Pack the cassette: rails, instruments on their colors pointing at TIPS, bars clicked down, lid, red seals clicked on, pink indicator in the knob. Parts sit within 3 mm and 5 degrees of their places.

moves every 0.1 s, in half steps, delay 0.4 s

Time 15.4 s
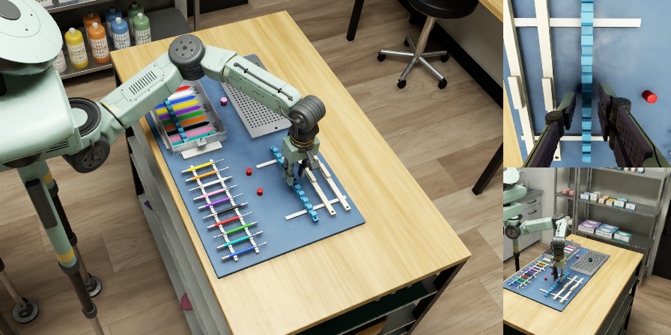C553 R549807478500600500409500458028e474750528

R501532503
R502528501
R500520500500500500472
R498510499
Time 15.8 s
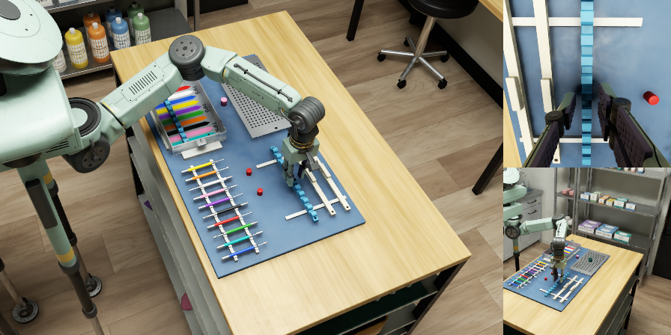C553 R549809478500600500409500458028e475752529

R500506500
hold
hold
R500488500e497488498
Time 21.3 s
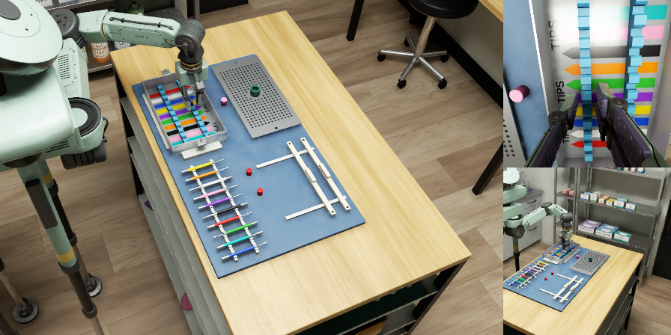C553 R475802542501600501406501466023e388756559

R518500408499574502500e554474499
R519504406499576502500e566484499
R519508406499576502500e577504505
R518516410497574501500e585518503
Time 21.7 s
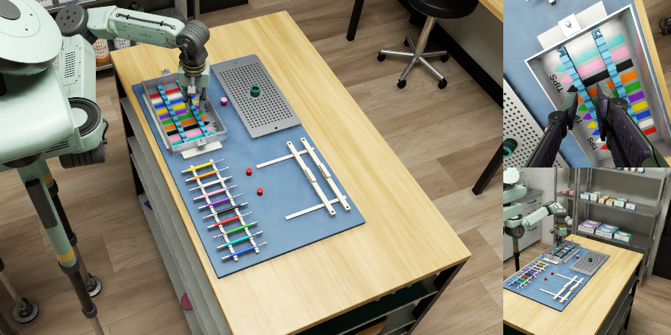C553 R478795525501600501401501515022e399754560

R518524410498574499500e588520500
R515542418498566499500e583524496
R511556435500552500500
R508552464500530500500
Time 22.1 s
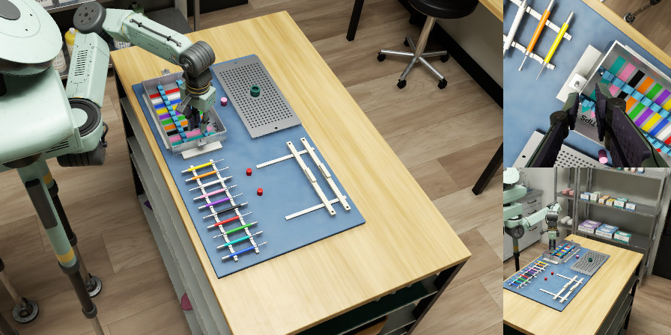C553 R482796506500600501423499564020e414753560

R502538487
R499520497
hold
hold
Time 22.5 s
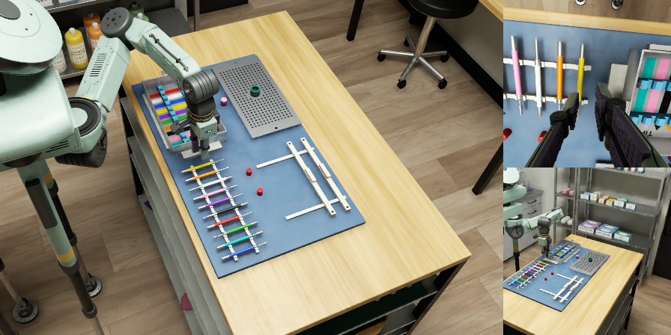C553 R485805490500600501457499590020e429757559

hold
R501510503
R502520501
R502524501
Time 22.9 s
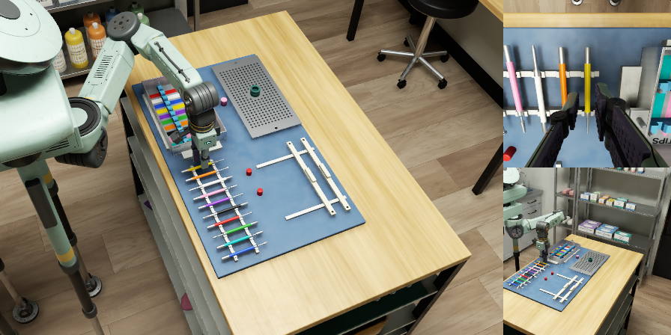C553 R485809490500600500459500591020e429759560

R500522500497500501480
R500516500
R500510500500500500500
hold
hold
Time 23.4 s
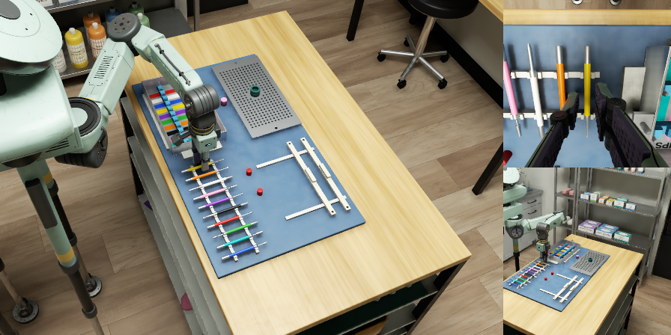C553 R485813490500600500458500591020e429761560

R500490500
R499474502
R496448509
R492430522
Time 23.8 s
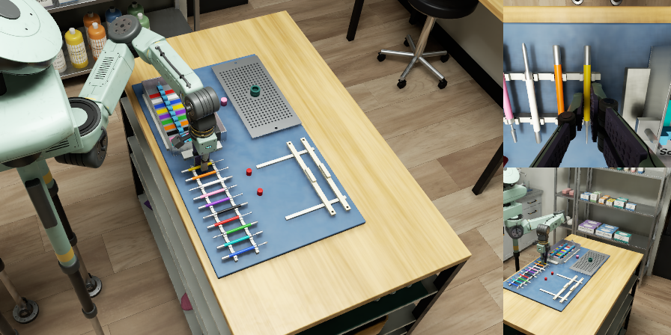C553 R485814490500600500458500591007e429762560

R484426545e446472504
R476434566e414458501
R470458586e400478504
R466482595e394492502
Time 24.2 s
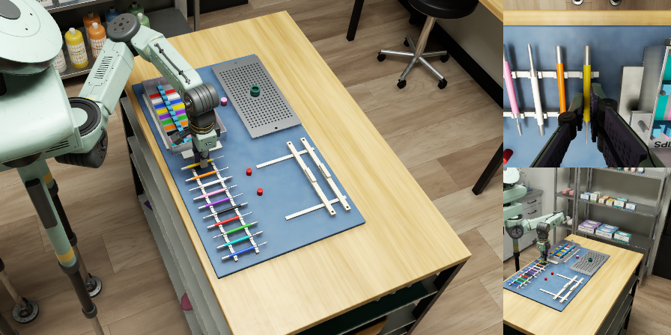C553 R484805492500600500458500591006e427759560

R463498603e389502499
R462504605e391492488
R463508603e402494483
R463512603e415510485
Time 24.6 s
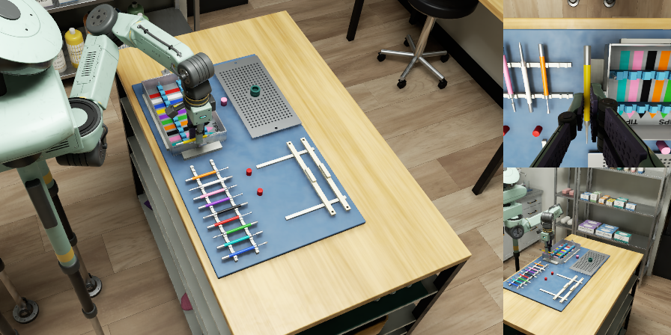C553 R479796505500600499458501591006e407755561

R462520600e422510483
R463528599e432504479
R469540588e445512484
R473554574e459532493
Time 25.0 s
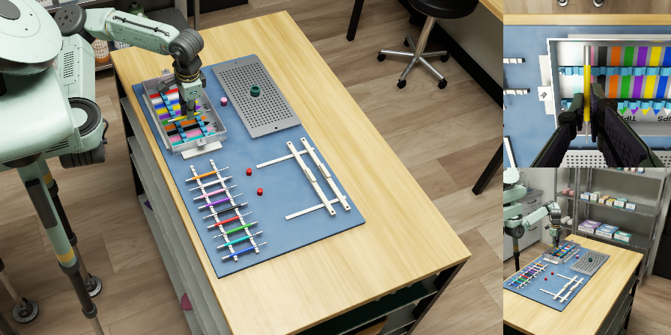C553 R471797529500600499459501591006e387755558

R484556547e476536500
R492548522e489528502
R498536506e496518502
R500524500500498500500e499512502
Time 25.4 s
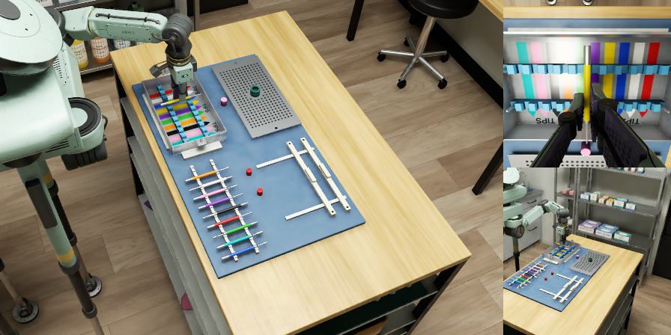C553 R464804546500600499458501591006e375759556

R501512498e500502500
Re500502500
R500500500
hold
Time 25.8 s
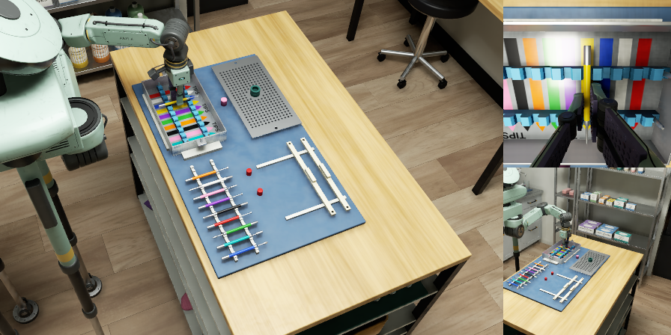C553 R463813550500600500458500591006e373763556

R500500500500500500510
R500500500500500500505
hold
hold
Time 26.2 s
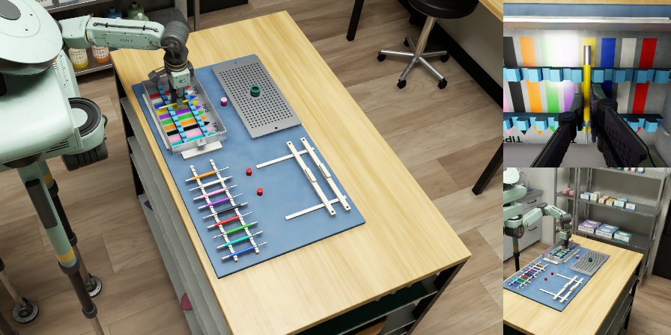C553 R463814550500600499458501591006e373764556

hold
hold
R500486500
R502470497
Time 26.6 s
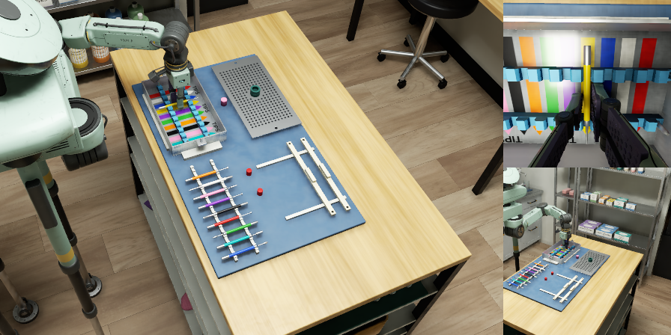C553 R463814550500600499458501591011e373764556

R506446485
R513430467e521456498
R523434438e534448499
R531452412e547452503
R537476397e559460507
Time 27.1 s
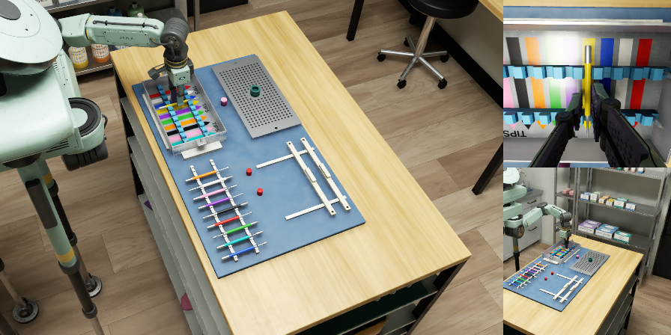C553 R463808549500600499458501591011e374761556

R541490392500502500508e569462506
R542500390e577462505
R542506390e584468505
R541508392e600494511
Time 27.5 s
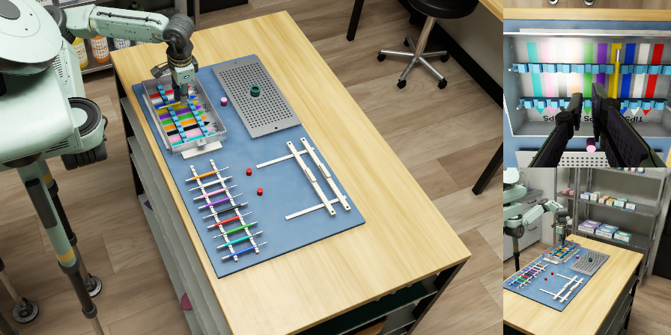C553 R469797533500600500458500591011e383751556

R541510392e611504509
R540516389e625518506
R541522392e623506495
R537534401e618518491
